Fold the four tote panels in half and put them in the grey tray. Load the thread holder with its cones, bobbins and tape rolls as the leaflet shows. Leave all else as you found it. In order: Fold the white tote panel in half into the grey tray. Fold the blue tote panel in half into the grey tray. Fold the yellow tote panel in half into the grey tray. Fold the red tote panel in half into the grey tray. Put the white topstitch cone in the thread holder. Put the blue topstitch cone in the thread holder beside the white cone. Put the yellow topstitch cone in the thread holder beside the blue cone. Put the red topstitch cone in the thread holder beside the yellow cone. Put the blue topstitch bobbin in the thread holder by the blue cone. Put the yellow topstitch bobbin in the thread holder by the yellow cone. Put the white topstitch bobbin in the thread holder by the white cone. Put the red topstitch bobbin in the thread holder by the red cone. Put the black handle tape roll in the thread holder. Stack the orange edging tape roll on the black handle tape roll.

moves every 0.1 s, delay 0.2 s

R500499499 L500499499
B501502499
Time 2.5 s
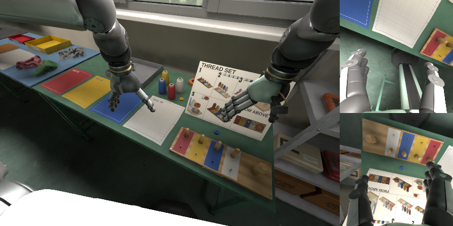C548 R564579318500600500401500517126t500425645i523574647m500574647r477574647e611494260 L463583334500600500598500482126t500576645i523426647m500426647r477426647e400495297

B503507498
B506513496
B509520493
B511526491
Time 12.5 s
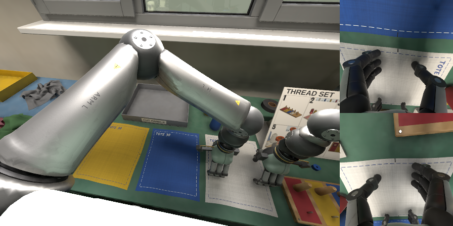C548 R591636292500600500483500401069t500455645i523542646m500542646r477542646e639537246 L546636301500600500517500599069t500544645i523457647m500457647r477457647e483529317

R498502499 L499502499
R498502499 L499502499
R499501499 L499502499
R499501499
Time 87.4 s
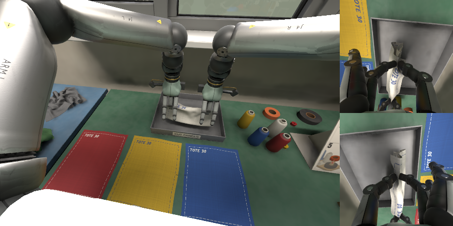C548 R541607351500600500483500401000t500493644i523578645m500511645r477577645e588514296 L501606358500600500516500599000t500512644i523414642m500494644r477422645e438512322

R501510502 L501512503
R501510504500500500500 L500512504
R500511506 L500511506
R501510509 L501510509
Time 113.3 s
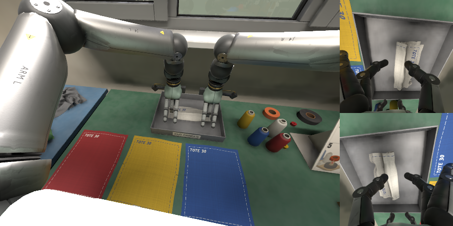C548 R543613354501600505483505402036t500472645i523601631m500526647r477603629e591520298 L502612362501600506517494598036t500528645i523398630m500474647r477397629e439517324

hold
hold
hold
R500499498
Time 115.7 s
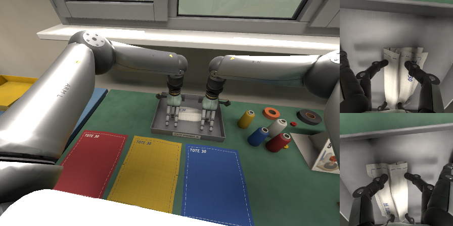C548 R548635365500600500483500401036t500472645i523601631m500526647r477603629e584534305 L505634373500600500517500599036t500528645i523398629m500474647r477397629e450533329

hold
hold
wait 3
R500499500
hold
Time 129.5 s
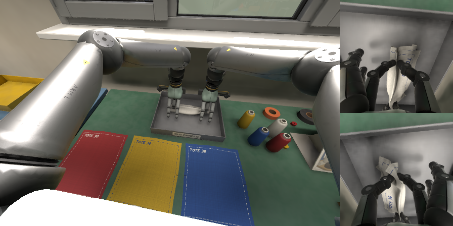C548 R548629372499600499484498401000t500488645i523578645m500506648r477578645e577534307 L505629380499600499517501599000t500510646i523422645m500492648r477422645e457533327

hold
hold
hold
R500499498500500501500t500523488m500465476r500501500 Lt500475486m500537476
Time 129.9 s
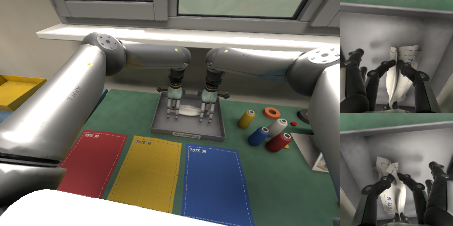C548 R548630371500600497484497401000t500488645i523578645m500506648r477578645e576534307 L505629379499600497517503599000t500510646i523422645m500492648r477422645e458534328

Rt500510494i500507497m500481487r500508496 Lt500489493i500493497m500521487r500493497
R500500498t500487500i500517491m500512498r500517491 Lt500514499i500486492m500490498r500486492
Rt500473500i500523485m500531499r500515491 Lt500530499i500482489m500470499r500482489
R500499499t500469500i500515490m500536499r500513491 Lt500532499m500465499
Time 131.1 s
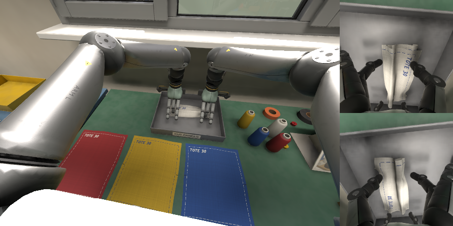C548 R548629372499600499483499402063t500459645i523602630m500540646r477602629e577534307 L505628380500600499517501599063t500541645i523400631m500460647r477398629e456533328

R501496501 L501496501501500500500
R501496501 L501497501
R500497501 L500497501
R500497501 L499497501
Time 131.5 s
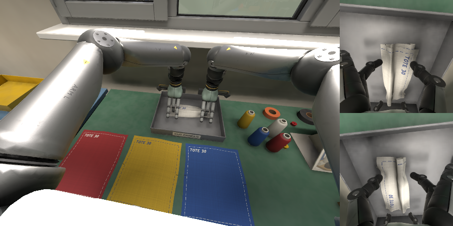C548 R548628373500600500483500401063t500459645i523602629m500539646r477603629e577533307 L506627380500600500517500599063t500541645i523399631m500460647r477398629e457532327

L499498501
R500498500
hold
hold
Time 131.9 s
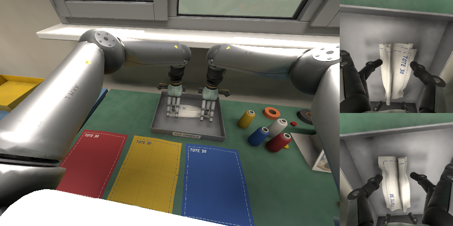C548 R548627373500600500483500401063t500459645i523602629m500539646r477603629e576533307 L506626381500600500517500599063t500541645i523399631m500460647r477398629e457532327

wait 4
R496499500t500503500m500497500 L498499499t500499500i500498498m500502500
R492499501501500500500t500505500i500499500m500493500r500499501 Lt500495500i500499499m500507500r500501501
R488500502t500501500i500500499m500499500r500499500 L496499499t500499500i500498498m500501500r500500499
R486500502t500502500m500497500e483502504 L495500499t500497500i500498498m500504500r500501500
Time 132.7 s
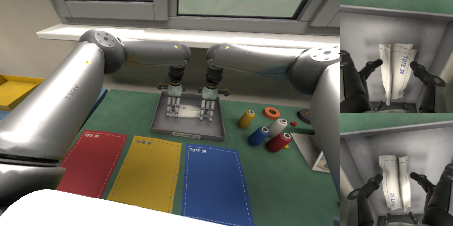C548 R547627374500600500483500401059t500460645i523602630m500537646r477603629e575533307 L505627381500600500517500599060t500540645i523400631m500462647r477398629e457532327

R486500502i500504496m500501500r500501499 L495501499t500501500i500497497m500498500r500499499
R487500503i500504496 L496503499m500499500r500496496
R491501501 L497503499t500501500r500496496
R495502500 L498504499i500496496r500496496
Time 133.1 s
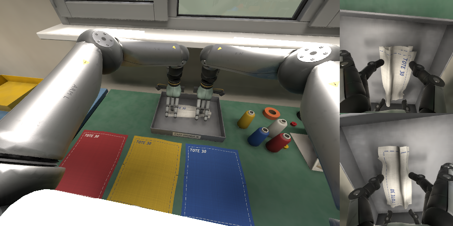C548 R541628376500600500483500401056t500462645i523599632m500536646r477603629e569534309 L504628382500600500517500599058t500539645i523400632m500463647r477400632e456532328

R498505499 L499506499r500497498
R500508499 L500508498i500497498r500498498
R500511499i500504496 L500509498r500497497
R500512498 L500509498i500497497
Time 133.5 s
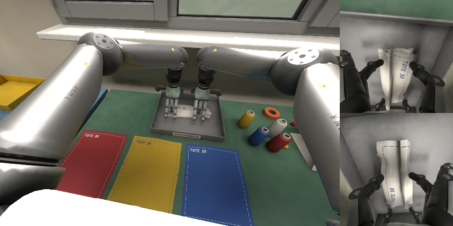C548 R539630376500600500483500401056t500462645i523598633m500536646r477603629e567536309 L503631382500600500517500599058t500539645i523400631m500463647r477399631e455534328

R500510498 L500507499i500499499
R500507498 L500505499
R500504499i500504496 L499503498
hold
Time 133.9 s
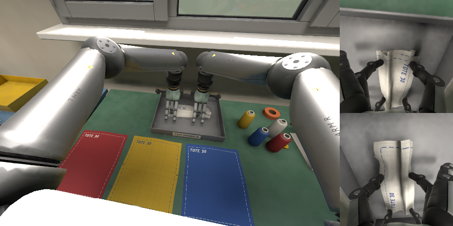C548 R539635376500600500483500401056t500462645i523598633m500536646r477603629e567538309 L503634382500600500517500599058t500539645i523397629m500463647r477397629e456536328

R500499498
L500499499
Ri500504496
hold
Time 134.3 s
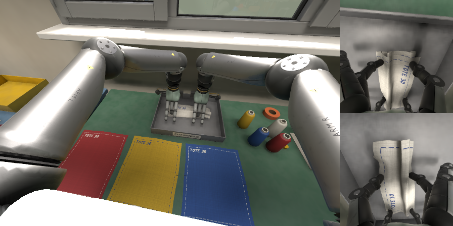C548 R539635376500600500483500401056t500462645i523598633m500536646r477603629e567539310 L503635382500600500517500599058t500539645i523398629m500463647r477397629e456537329

R500500499
L500500498
R500501498i500504496 L500501498
R500502498 L500502498
R500502498 L499502499
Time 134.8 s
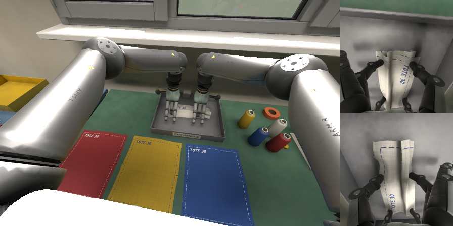C548 R539635377500600500483500401056t500462645i523598633m500536646r477603629e567539310 L503635382500600500517500599058t500539645i523398629m500463647r477397629e456537329

R500501498 L499501499
R500501498i500504496 L500501499
R500501499 L500501499
R500501499 L499502498
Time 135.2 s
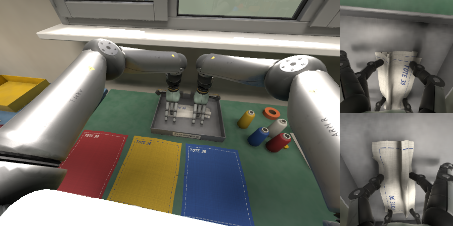C548 R539637376500600500483500401056t500462645i523597634m500536646r477603629e567540310 L503636382500600500517500599058t500539645i523398629m500463647r477397629e456538329

R500501499
R500502499i500504497 L500501499
Rt500499500
Lt500499500m500499500
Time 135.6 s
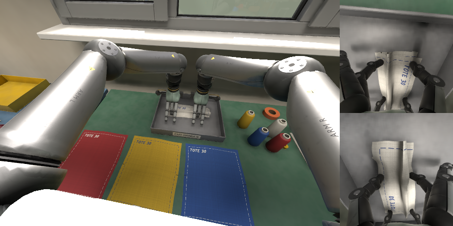C548 R539637377500600500483500401056t500462645i523597634m500536646r477603629e567540310 L503636382500600500517500599059t500540645i523398629m500463646r477397629e456538329

Ri500504496m500501501
R500501498 Lm500499501
Ri500504497
hold
hold
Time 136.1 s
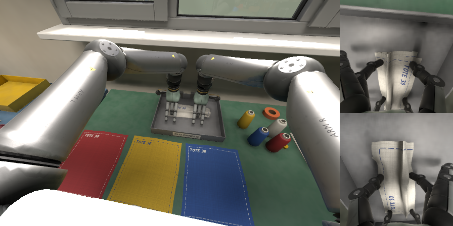C548 R539637377500600500483500401056t500462645i523599632m500536646r477603629e567540310 L503636382500600500517500599059t500539645i523398629m500463646r477397629e456538329

Rt500497500i500501499m500504501 Lt500502501m500496501
R500501499t500493500m500508501 Lt500507500m500492500
Rt500488500m500514501 Lt500512500m500487500
Rt500487500m500518500 Lt500516500m500482500
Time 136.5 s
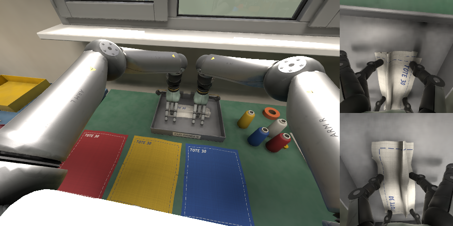C548 R539637377500600500483500401059t500460645i523603629m500537647r477603629e567540310 L503636382500600500517500599061t500540645i523398629m500461647r477397629e456538329

R500502499t500488500m500522499 L499501499t500519499m500480499
R500501499t500489500m500523498 Lt500521498m500479498
Rt500489500m500522497 Lt500520497m500481497
Rt500488500m500518497 Lt500512498m500486497
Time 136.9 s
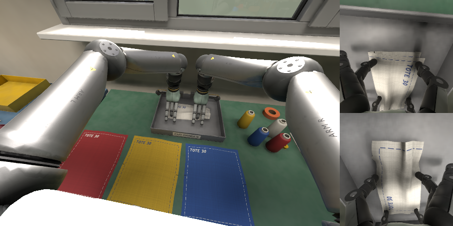C548 R539637377500600500483500401094t500447645i523602629m500559646r477603629e566540310 L503636382500600500517500599099t500558645i523398629m500442646r477397629e456538329

R500500498 Lt500499501m500493499
Rt500492499m500496501 L500500499t500493501m500505501
R500500499t500495499m500489503 L500501499m500511502
R500501500t500497499m500488503 L500501499t500496501m500511502
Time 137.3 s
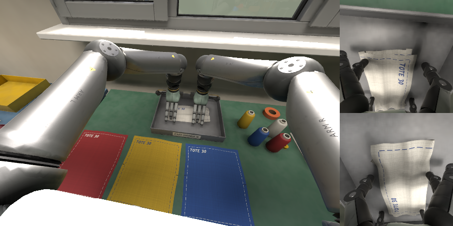C548 R539638377500600501483500401120t500437645i523602629m500574644r477603629e567540310 L503637382500600500517500599118t500565644i523398629m500429644r477397629e456538329

Rt500499500m500492502 L499502499t500496501m500509502
R501502499m500492501 Lm500508502
R501502500t500501500m500492501 L499502500m500509502
Rt500502500m500492501 Lt500497501m500509502
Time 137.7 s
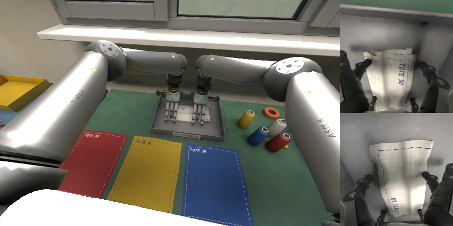C548 R539638377499600500483500401114t500434645i523602629m500566646r477603629e566541310 L503637382500600500517500599108t500562645i523398629m500436645r477397629e456538329

L500502500t500497501m500509502
R501502500t500502500m500494502 L500502500m500509502
R501501501t500502500m500494502 L500502500t500498500
Rt500502500 L500502500m500508502
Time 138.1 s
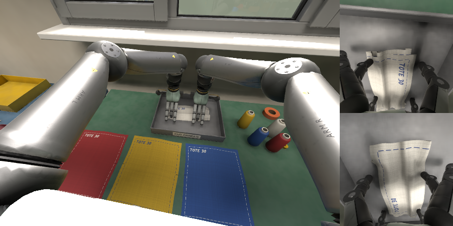C548 R539638377499600500483500401110t500435645i523602629m500563646r477603629e566541311 L503636383500600500517500599102t500560645i523398629m500440646r477397629e457539329

Rm500493502
R500502500 L500502500
L500501501
R500501500t500499500 Lt500501500m500507501
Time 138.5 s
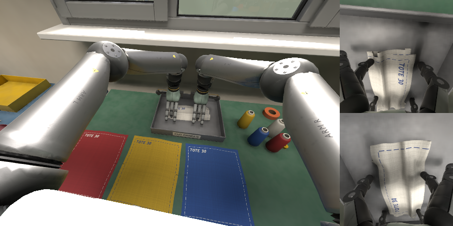C548 R540637378499600500483500401108t500437645i523602629m500563646r477603629e565541311 L504636383500600499517501599100t500559645i523398629m500441647r477397629e458539329

Lt500502500
R500501500 Lm500505501
hold
Rm500494501 Lm500503501
Lm500503500
hold
Lm500502500
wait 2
R500499500t500503500m500495500 L499499499t500497500m500504500
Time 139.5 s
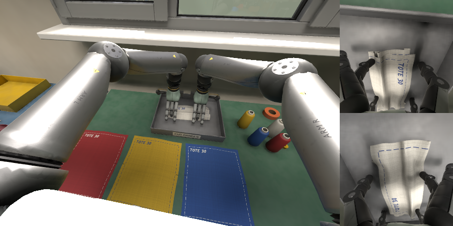C548 R540637378499600499483499401107t500436645i523602629m500561647r477603629e565541311 L504636383500600499517501599100t500560645i523398629m500443647r477397629e458539329

R500497500t500506500m500494500 L499497499t500494500m500506500
R500493499t500509500m500492500 L500495499t500490500m500509500
R501490498501499499500t500511500m500491500 L500492499t500489500m500510500
R501489497t500509500m500489500 L499490498t500491500m500511500
R501490497t500507500m500489500 L499491498t500493500m500511500
